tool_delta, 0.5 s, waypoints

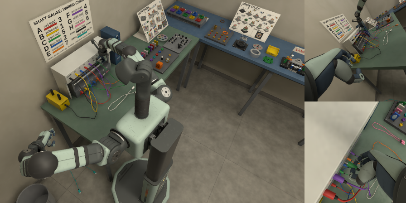R -328 1028 1136, -64 71 -31, 46 67 59, 2, tips 14 28 90, 16 48 91, 6 38 53, -8 36 47. L -437 1004 504, 21 91 36, 15 34 -93, 14, tips 14 -21 90, 14 -58 91, 6 -37 62, -8 -34 55. Base. Camera 2106, 7 79 62, 100 -8 0

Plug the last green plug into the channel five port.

R507498502500500500498t502516492i501486491m500500500r500500500 L501501500500500500499t500500500i500499500m500501500r500500500 B500500500
